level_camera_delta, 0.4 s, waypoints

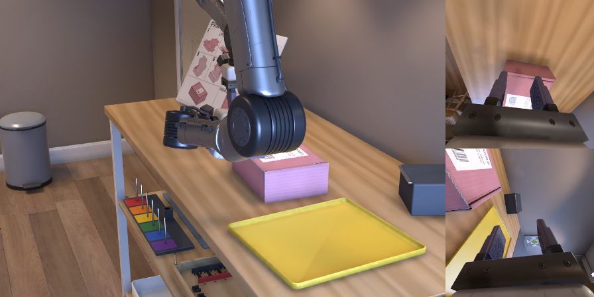R 72 470 1369, 93 21 31, 20 -98 6, 60. L 43 488 1679, 0 100 0, 95 0 32, 44. Base. Camera 645, 0 34 94, 100 1 0

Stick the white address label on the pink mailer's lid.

R512492478500500500500 L491495530500500500516 B500500500
